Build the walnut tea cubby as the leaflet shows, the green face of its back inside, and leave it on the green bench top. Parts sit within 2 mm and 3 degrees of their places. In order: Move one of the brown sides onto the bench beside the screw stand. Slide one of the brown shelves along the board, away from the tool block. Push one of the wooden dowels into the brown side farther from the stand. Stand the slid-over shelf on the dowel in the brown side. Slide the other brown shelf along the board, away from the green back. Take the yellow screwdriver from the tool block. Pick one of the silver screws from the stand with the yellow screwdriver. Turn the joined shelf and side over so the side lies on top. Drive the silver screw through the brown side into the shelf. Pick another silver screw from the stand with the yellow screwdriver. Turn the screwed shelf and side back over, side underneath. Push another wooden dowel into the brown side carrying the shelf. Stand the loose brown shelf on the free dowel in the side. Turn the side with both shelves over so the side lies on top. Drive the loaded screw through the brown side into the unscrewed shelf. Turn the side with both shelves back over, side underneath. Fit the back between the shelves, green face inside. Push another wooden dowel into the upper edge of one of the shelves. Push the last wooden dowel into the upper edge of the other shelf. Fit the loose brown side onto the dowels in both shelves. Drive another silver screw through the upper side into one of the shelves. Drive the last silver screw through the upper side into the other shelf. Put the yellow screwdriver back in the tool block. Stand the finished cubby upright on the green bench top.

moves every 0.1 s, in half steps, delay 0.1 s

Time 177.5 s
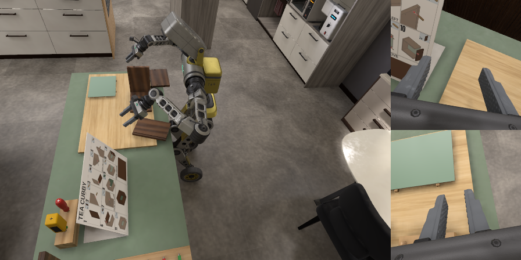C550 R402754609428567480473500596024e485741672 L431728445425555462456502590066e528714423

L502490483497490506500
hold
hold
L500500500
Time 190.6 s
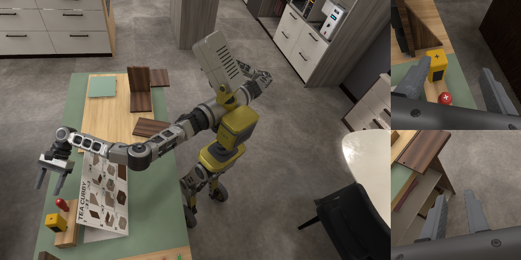C550 R538738586443567548564500577024e637726552 L386714339480555419403500524066e467684366

L510564463504466498500
L509556470503472500500
L505540480503478500500
L504520490
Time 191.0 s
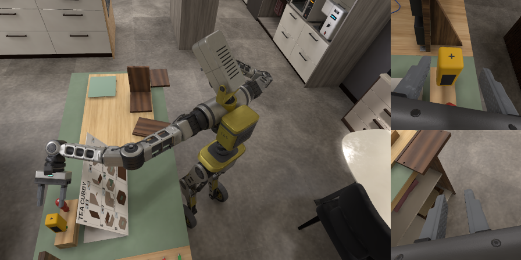C550 R538738586443567548564500577024e637726552 L388728330502558419400500498066e458693372

hold
L501498499500500500500
hold
hold
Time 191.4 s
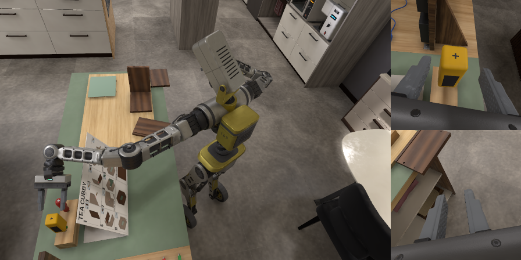C550 R538738586443567548564500577024e637726552 L389730330504559419400500495066e458694372

hold
hold
L499500501
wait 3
L502514491
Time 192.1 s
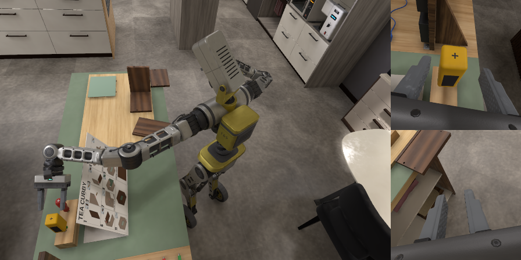C550 R538738586443567548564500577024e637726552 L388730330505559419400500495066e458694372

L505528483
L505528477
L503524473
L502522472
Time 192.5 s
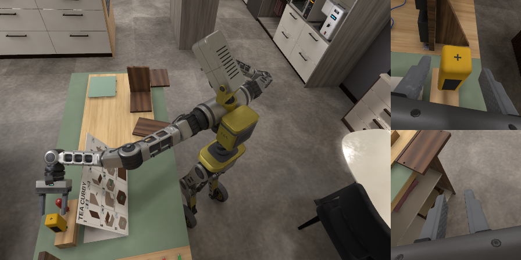C550 R538738586443567548564500577024e637726552 L389735325505559419400500495066e458694372

L502522472
L500522473
L502518474
L501512484
